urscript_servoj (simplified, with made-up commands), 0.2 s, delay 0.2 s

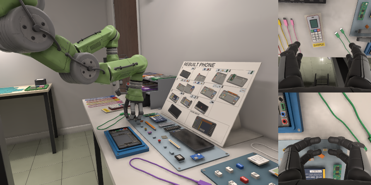R joints -33 15 27 53 139 130 77, 451 70 17, -17 0 -98, -1 100 0, 16, tips 18 -16 131, 18 16 131, -18 16 131, -18 -16 131. L joints 15 -33 88 59 63 -152 139, 432 290 173, 0 0 -100, 0 -100 0, 126, tips 18 74 147, 18 -74 147, -18 -74 147, -18 74 147. Torso joints 732. Base. Camera 207 -693 303, 34 92 -19, 93 -36 -5
right: servoj([-0.5767, 0.2690, 0.4681, 0.9183, 2.4186, 2.2617, 1.3370])
right: rq_move(222)
right: set_thumb([0.018, -0.016, 0.131])
right: set_index([0.018, 0.016, 0.131])
right: set_middle([-0.018, 0.016, 0.131])
right: set_ring([-0.018, -0.016, 0.131])
left: servoj([0.2554, -0.5689, 1.5419, 1.0244, 1.1082, -2.6537, 2.4234])
left: rq_move(0)
left: set_thumb([0.018, 0.074, 0.147])
left: set_index([0.018, -0.074, 0.147])
left: set_middle([-0.018, -0.074, 0.147])
left: set_ring([-0.018, 0.074, 0.147])
set_torso([0.732])
set_base([0.000, 0.000, 0.0000])

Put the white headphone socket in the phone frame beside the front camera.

right: servoj([-0.5788, 0.2720, 0.4625, 0.9176, 2.4239, 2.2548, 1.3437])
right: rq_move(245)
right: set_thumb([0.018, -0.010, 0.131])
right: set_index([0.018, 0.010, 0.131])
right: set_middle([-0.018, 0.011, 0.131])
right: set_ring([-0.018, -0.011, 0.131])
